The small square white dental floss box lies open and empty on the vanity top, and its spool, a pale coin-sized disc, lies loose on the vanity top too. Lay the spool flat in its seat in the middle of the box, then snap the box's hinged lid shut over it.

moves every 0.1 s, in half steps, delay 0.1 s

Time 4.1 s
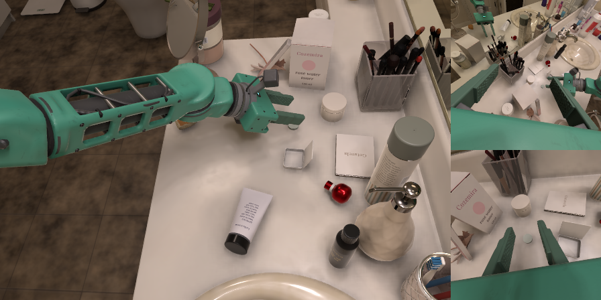C554 R520647374577559524529501404044e418553302 L536579418542557430412506452104e430566416

R505546509497502511500e523516525 Le500496500
R504526502
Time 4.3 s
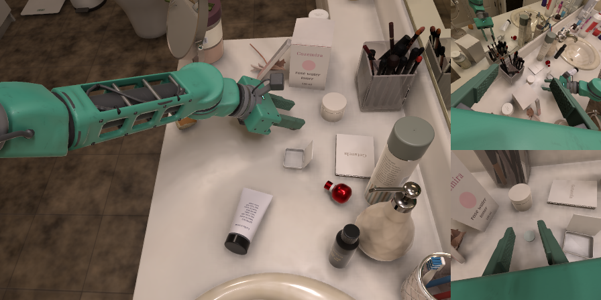C554 R521653376574563522528500404044e422555307 L536579418542557430412505452104e430565415

R504510502500500503500
R501504501499500501500
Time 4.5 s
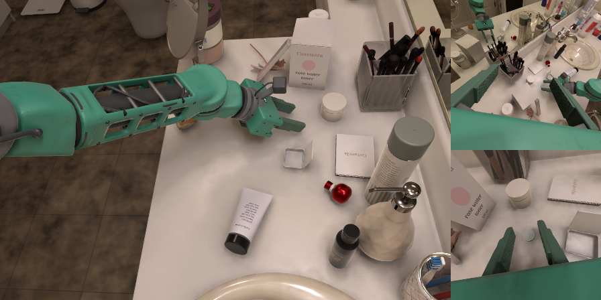C554 R521655376573565521528500404044e424556309 L536579418542557430412506452104e430565415

hold
hold
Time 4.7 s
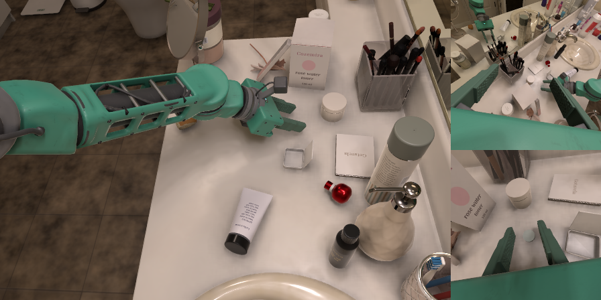C554 R522656377573565521528500404044e424556309 L536579418542557430412506452104e430565415

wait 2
R500504500
R501510499
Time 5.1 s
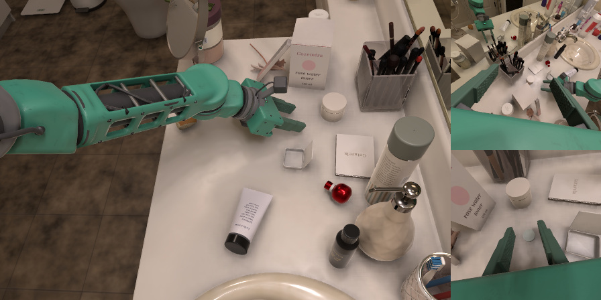C554 R521656377573565521528500404044e424556309 L536579418542557430412505452104e430565415

R503512500
R504510502
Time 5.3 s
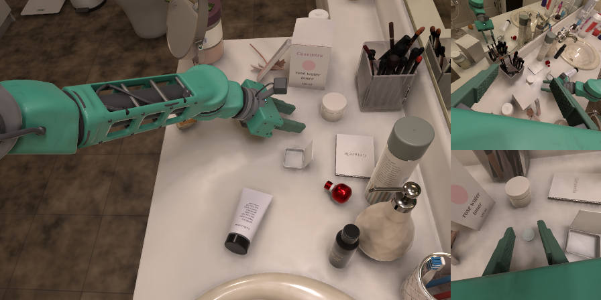C554 R521657376573565521528500404044e425556309 L536579418542557430412505452104e430565415

R503510500
R503512500
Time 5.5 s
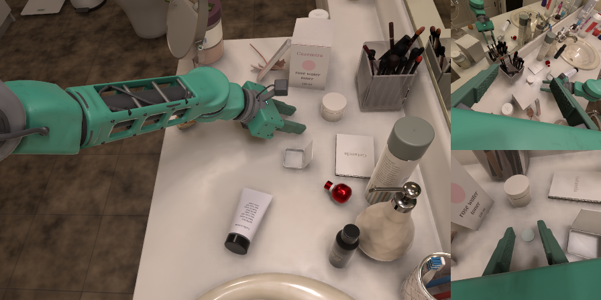C554 R522658376573565521528500404044e425557310 L536579418542557430412506452104e430565415

R503512500
R503512503
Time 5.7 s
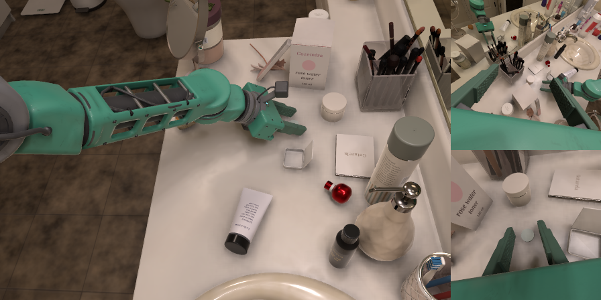C554 R522659376573565521528500404044e426557310 L536579418542557430412506452104e430565415

R500500500
hold
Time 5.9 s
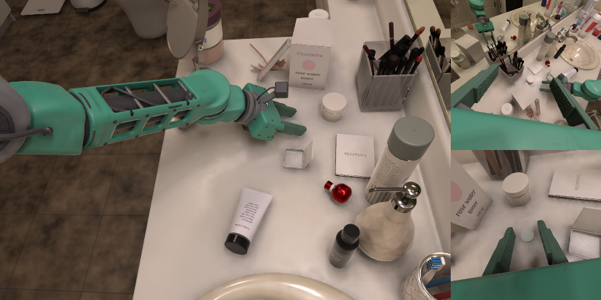C554 R522659376573565521528500404043e426557311 L536579418542557430412505452104e430564415

hold
hold
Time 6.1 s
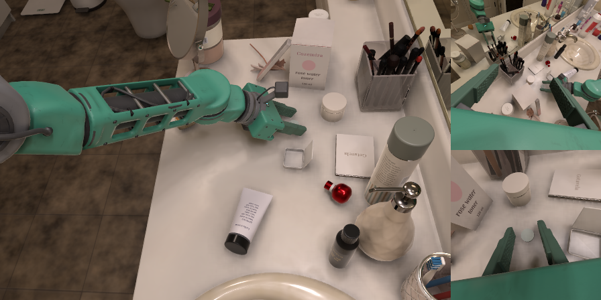C554 R522659376573565521528500404044e426557310 L536579418542557430412506452104e430565415

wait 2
R499500499500500500477
hold
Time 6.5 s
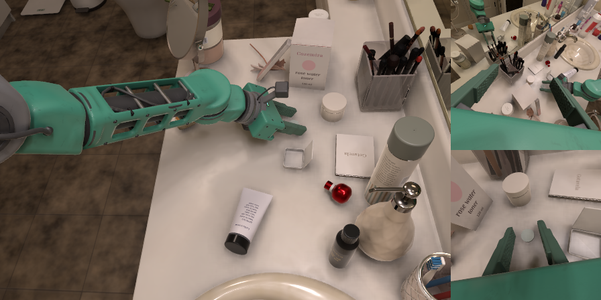C554 R522659376573565521528500404044e426557310 L536579418542557430412506452104e430565415

hold
hold
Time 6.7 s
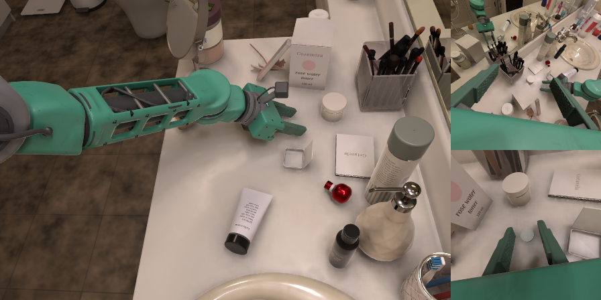C554 R522659376573565521528500404043e426557310 L536579418542557430412505452104e430565415

hold
hold
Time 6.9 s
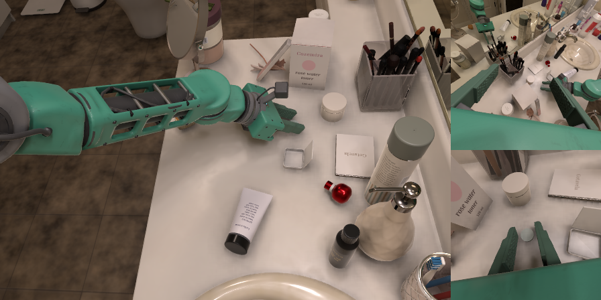C554 R522659376573565521528500404028e426557310 L536579418542557430412505452104e430565415

hold
hold
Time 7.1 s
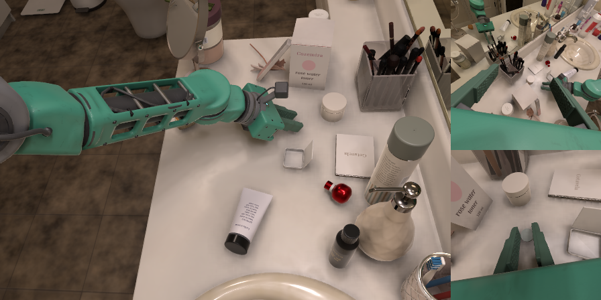C554 R522659376573565521528500404023e426557310 L536579418542557430412505452104e430565415

R500484494500502500500e489502488
R498466486500506500500e478500477 Le500500500
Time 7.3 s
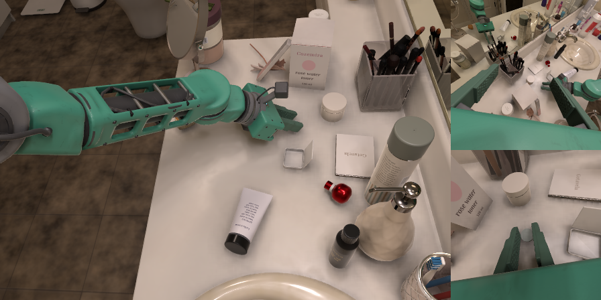C554 R522659376573565521528500404023e426557310 L536579418542557430412506452104e430565415

R494446467500512500500e466492463 Le500502500
R491438449500518500500
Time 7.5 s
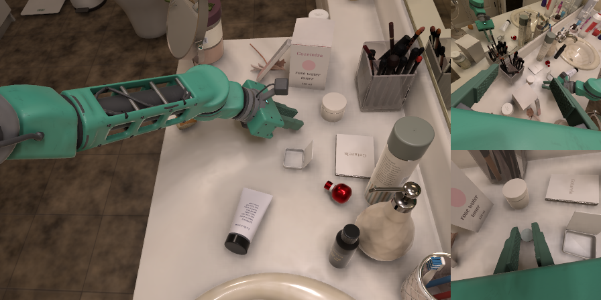C554 R522655374573565519525500403023e423557308 L536579418542557430412505452104e430564415

R486448426500526500500
R479470410500534500500
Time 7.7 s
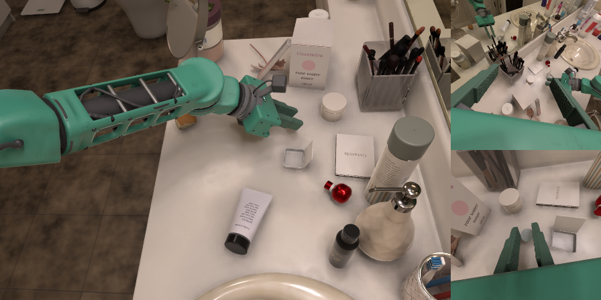C554 R521648369574565514518500402023e419556304 L536579418542557429412505452104e430565415

R482496413500532500500
R488512429499528499500
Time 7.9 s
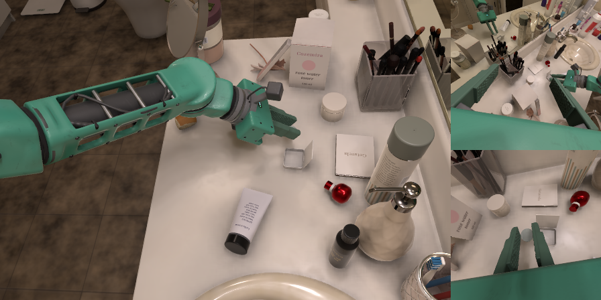C554 R518646360575565506507500400023e415555299 L536579418542557429412505452104e430565415

R500522456499520499500
R505524482
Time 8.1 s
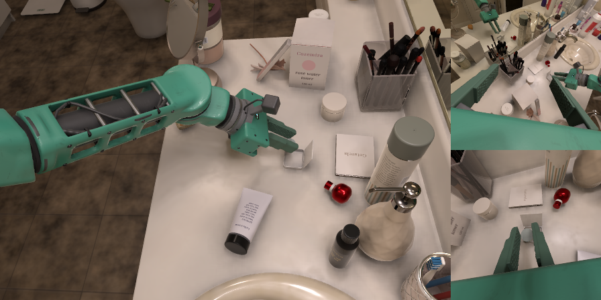C554 R517648353576565499499500400023e413556297 L536579418542557429412505452104e430565415

R507518496500504500500
R504514499
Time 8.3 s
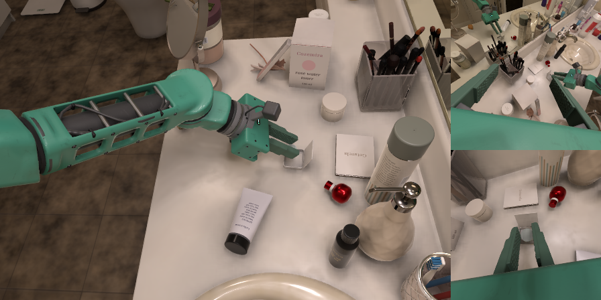C554 R518650352576565497496500400023e414557298 L536579418542557430412506452104e430565415

hold
hold
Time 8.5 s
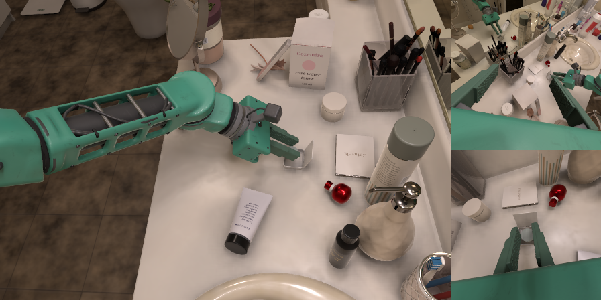C554 R519651352576565496495500400023e415557298 L536579418542557430412506452104e430565415

hold
R504510502
R507520502
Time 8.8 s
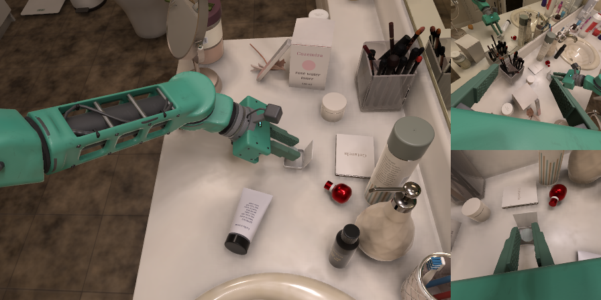C554 R519651352576565497495500400023e415557299 L536579418542557430412505452104e430565415

R507522502
R504518502
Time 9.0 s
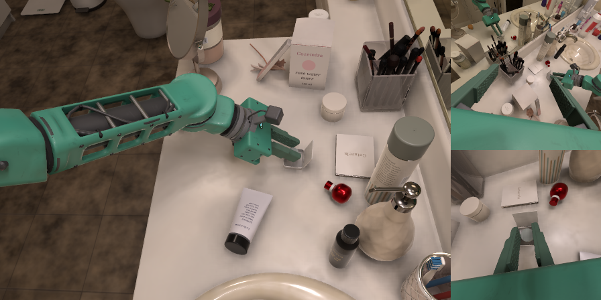C554 R519653352576565497495500400023e416558300 L536579418542557430412505452104e430565415

R501514501
R501512501500500500503
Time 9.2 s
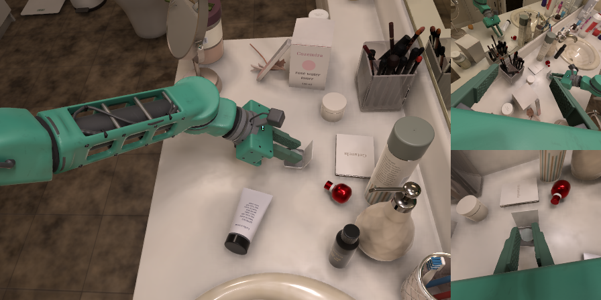C554 R520655352576565496495500400023e417558301 L536579418542557430412506452104e430565415

R500508500
hold
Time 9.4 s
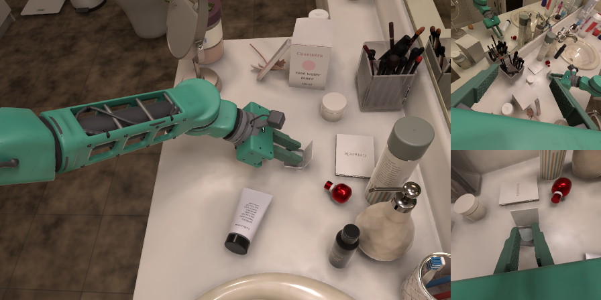C554 R520656353576565496495500400023e418559301 L536579418542557430412506452104e430565415

hold
hold
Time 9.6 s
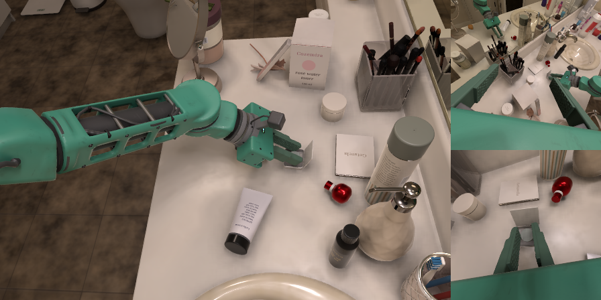C554 R520656352576565496495500400023e418559301 L536579418542557430412506452104e430565415

hold
hold
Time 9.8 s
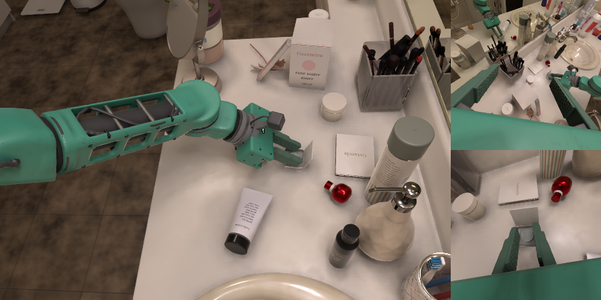C554 R520657352576565496495500400026e418559301 L536579418542557430412505452104e430565415

hold
hold
R501494499501502504532
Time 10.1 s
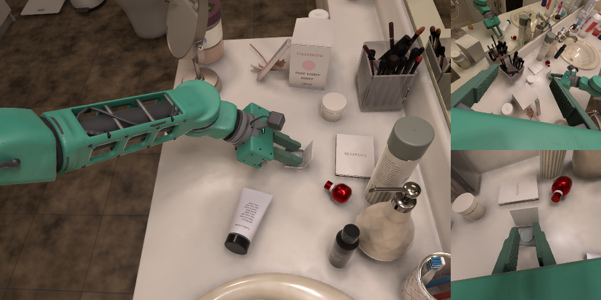C554 R520657352576565496495500400026e418559301 L536579418542557430412505452104e430565415

R501486499501504510500
R504486499502508520500
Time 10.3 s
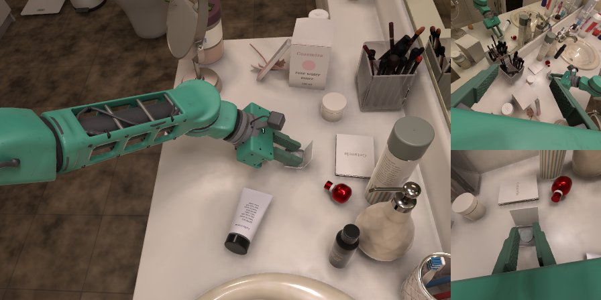C554 R520656352575566496495500400026e418559301 L536579418542557430412505452104e430565415

R503492497503510530500
R504492499504512534500
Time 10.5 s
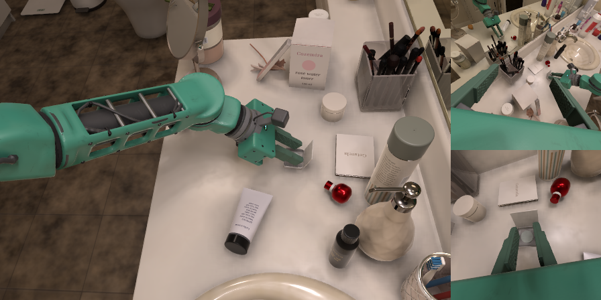C554 R520655352571570495493500400030e419557301 L536579418542557430412505452104e430565415

R503492497504512537500
R500494497503512535500e532482514
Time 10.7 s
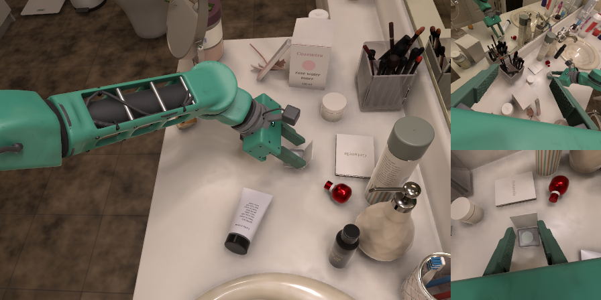C554 R521654352563578494489501401047e421554303 L536579418542557430412506452104e430565415

R500494500505510531500
R499496499503508524500e521496508
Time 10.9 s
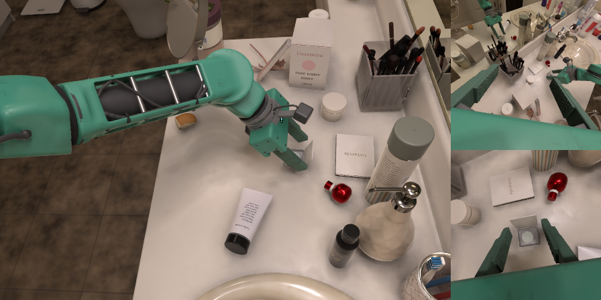C554 R521653352552585492485501401058e425552305 L536579418542557430412506452104e430565415

R500494500502504517500 Le500494500
R500498500501502510500e508500503
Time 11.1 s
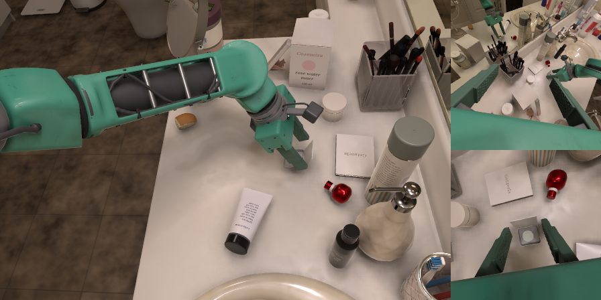C554 R521653352544589492482501402058e427551305 L536579418542557430412506452104e430566416

R500498500500502506500 Le500494500
Re500506500
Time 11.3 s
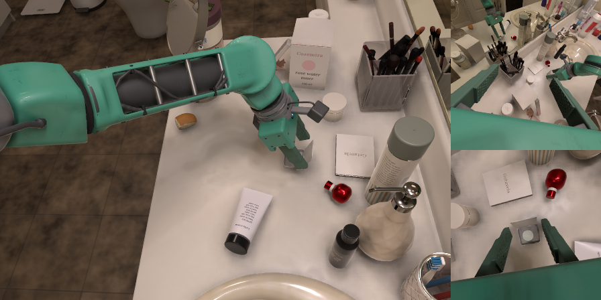C554 R521652352541591492481500402058e428550306 L536578418542557430412506452104e430565416

hold
hold
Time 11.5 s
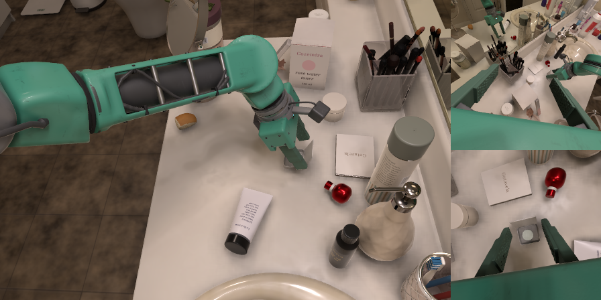C554 R520652352540591492480500402058e429550306 L536579418542557430412505452104e430565416

hold
hold
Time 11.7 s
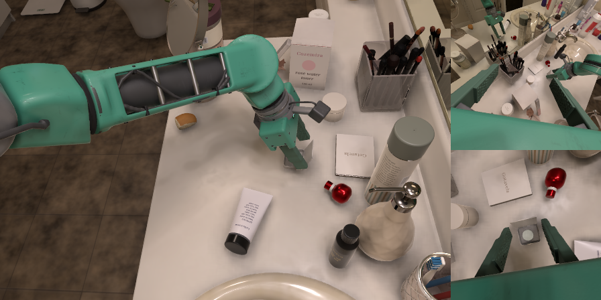C554 R520653351539592492480500402058e429551306 L536579418542557430412505452104e430565416

R510504499
R519508496
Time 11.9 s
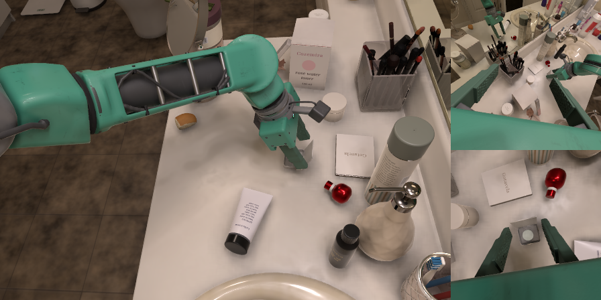C554 R521653352540591492480500402058e429551306 L536579418542557430412506452104e430565416

R523508495501502499500
R519506496
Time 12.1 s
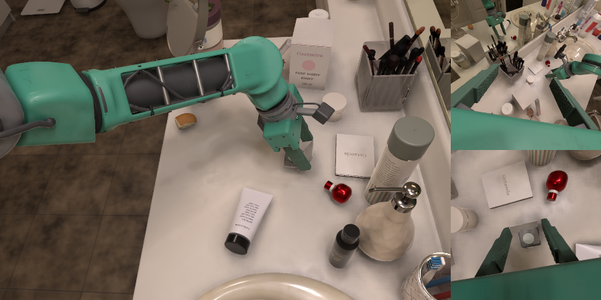C554 R523654351540591492480500402058e430551307 L536579418542557430412506452104e430565416

R511504498
R507502499
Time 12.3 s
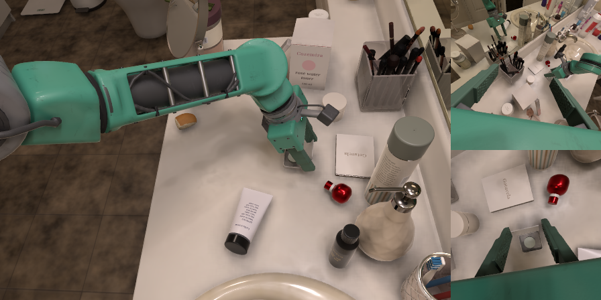C554 R524654351540591492480500402058e431551307 L536579418542557430412506452104e430565416

hold
hold
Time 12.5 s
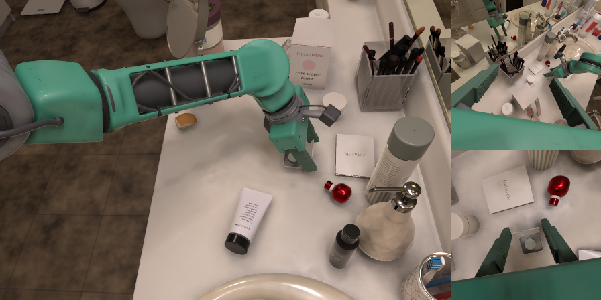C554 R525654351540591492480500402058e432551307 L536579418542557430412506452104e430565416

hold
R500500500500500500486
R500500500
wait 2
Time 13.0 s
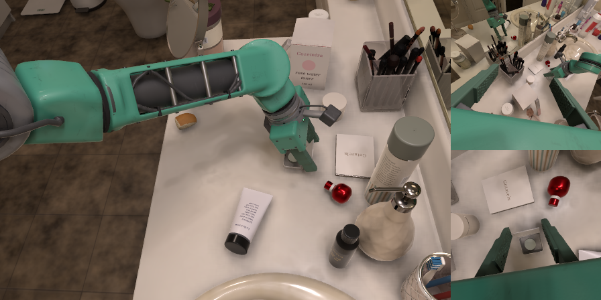C554 R525654351540591492480500402058e432551308 L536579418542557430412505452104e430565416

hold
hold
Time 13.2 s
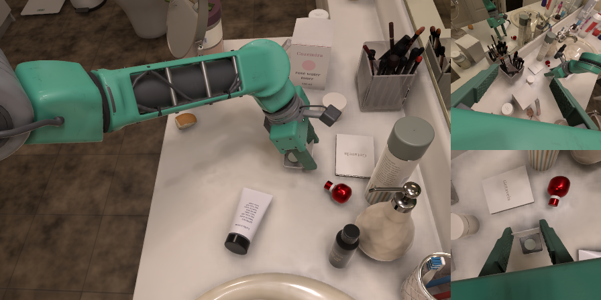C554 R525654351540591492480500402047e432551308 L536579418542557430412505452104e430565416

R500500500499500496500
R500500500496500490500
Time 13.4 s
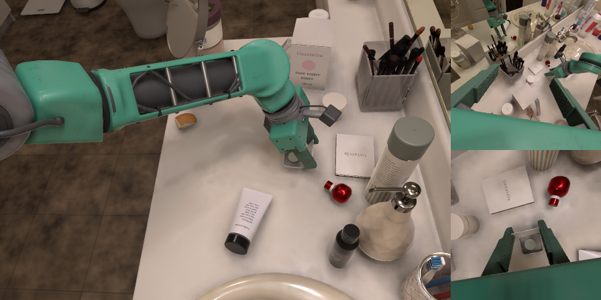C554 R525654351540591492480500402045e432551308 L536579418542557430412505452104e430565416

R497498500495500483500
R497498500495500474500
